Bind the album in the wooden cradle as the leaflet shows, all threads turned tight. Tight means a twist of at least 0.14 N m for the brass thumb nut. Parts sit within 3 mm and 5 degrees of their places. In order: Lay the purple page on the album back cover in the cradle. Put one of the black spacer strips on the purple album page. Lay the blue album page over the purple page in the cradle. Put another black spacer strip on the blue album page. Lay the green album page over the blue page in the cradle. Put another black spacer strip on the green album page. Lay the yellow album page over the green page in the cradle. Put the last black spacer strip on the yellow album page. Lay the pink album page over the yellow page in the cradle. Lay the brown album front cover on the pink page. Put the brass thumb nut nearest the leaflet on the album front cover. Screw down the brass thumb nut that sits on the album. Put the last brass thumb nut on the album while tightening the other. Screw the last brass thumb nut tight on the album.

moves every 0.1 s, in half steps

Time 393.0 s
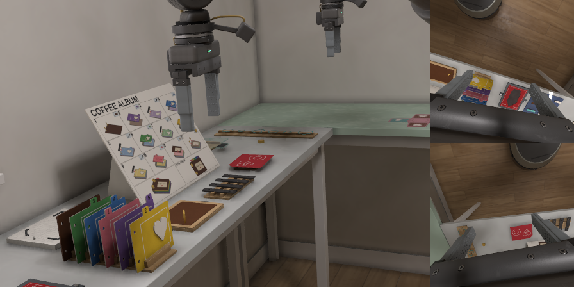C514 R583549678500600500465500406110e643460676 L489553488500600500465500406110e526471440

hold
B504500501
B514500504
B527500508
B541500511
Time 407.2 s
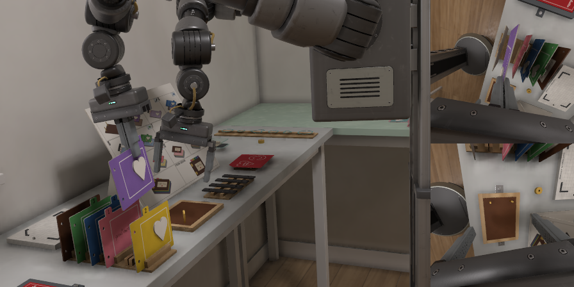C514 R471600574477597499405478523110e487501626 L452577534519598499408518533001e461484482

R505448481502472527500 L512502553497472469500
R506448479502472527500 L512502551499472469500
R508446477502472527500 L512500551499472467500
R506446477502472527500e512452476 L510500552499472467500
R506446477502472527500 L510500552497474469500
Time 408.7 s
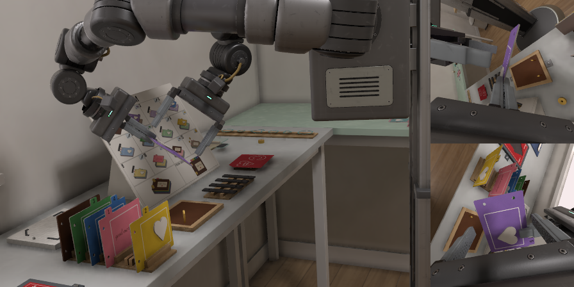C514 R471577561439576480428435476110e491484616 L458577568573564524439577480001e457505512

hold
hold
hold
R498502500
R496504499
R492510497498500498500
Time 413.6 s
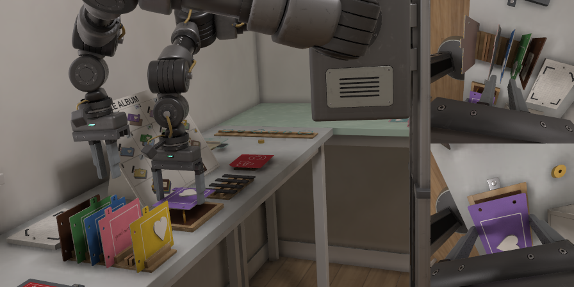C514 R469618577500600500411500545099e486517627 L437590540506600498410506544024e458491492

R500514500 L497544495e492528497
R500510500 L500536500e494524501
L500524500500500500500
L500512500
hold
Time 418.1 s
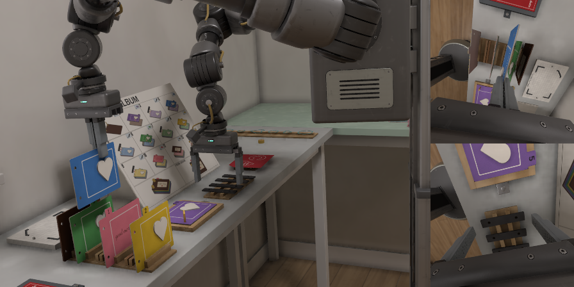C514 R492620614500600499410500543110e498516665 L435576536504600499411504545001e461485486

hold
R500504500
hold
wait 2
R500502500
R500506500
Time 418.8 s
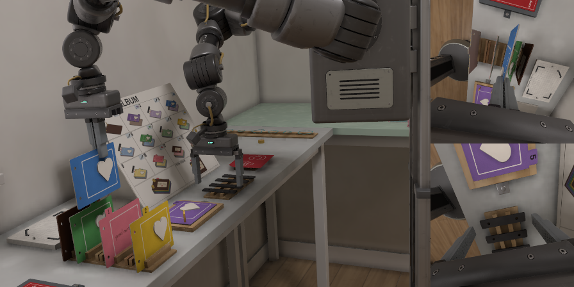C514 R492621614500600499410501543110e498517665 L435576536504600499411504545001e461485486

R500512500
R500516500502502500500
R500518500
R502518500500502500500
R502516500
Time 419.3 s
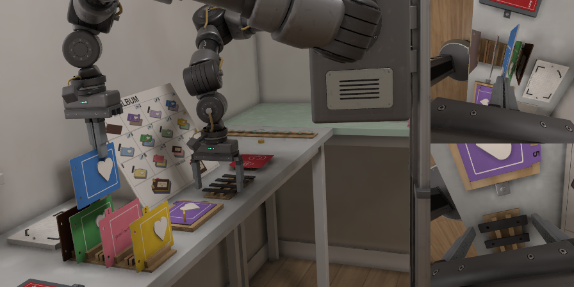C514 R492625614500600500410500544110e497521664 L435576536504600499411504545001e461485486

R500510500
R500504500
R500502500
R500500500500502500482
R500500500
hold
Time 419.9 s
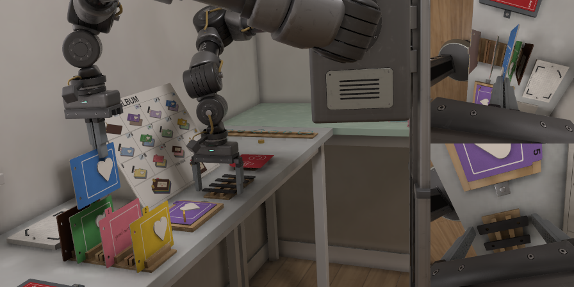C514 R492626614500600500411500545104e498522665 L435576536504600499411504545001e461485486

hold
hold
hold
R500492500500500500496
R500484498
R495470493
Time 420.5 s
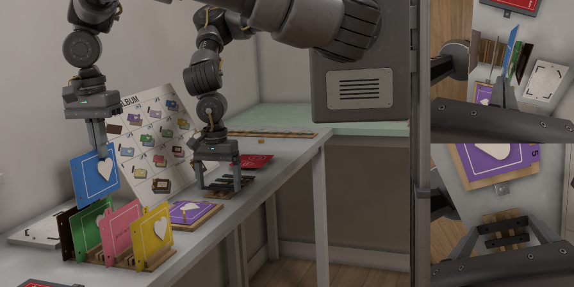C514 R492624614500600500411500545096e498521665 L435576536504600499411504545001e461485486

R491460482
R478456462
R465462440
R448470419e464476419
R441478403e463484405
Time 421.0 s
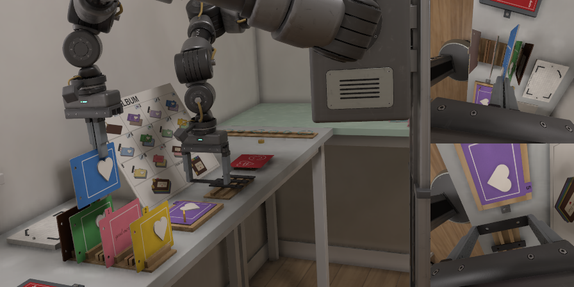C514 R484615601501600500411501545096e493514655 L435576536504600499411504545001e461485486

R436482394e465486393
R436484392e471494392
R436488394
R444500398
R451512413
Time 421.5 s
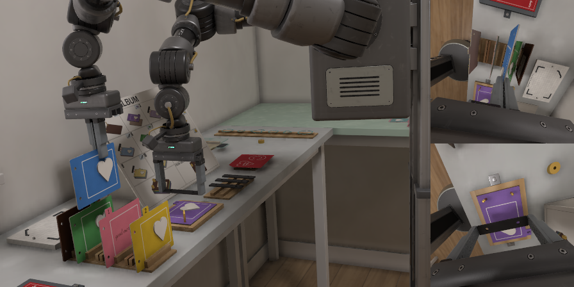C514 R469613576501600500411501545096e486513629 L435576536504600499411504545001e460484487

R463522431
R476528458
R489526478
R495520491
R498516498
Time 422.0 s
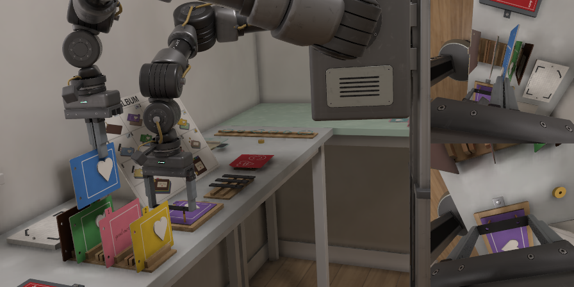C514 R465619568500600500411500545096e485519617 L435576536504600499411504545001e460484487

R500510500
R502506500
hold
hold
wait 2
R500504500
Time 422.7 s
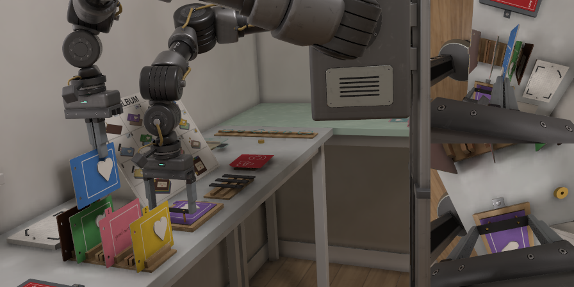C514 R465620568500600500411500545096e485520616 L435576536504600499411504545001e460484486

R500508500
R500514500
R500518500
R500520500
R500520500
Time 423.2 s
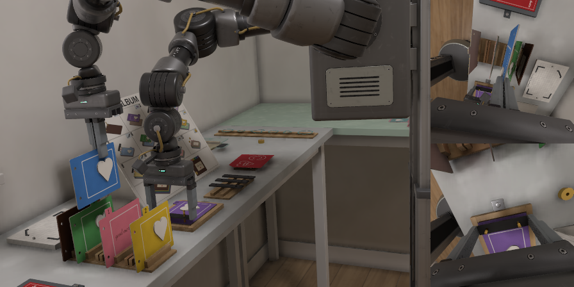C514 R465624568500600500411500545096e486522616 L435576536504600499411504545001e460484486

R500516500
R502512500500500500514
hold
hold
hold
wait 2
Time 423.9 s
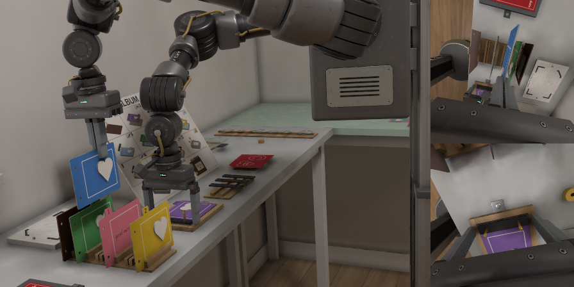C514 R465626568500600500411500545110e486524615 L435576536504600499411504545001e460484486

R500490500
R500480500
R500462500500500502500
R502450500499496504500
R504438499501490508500 L503500505498498498500
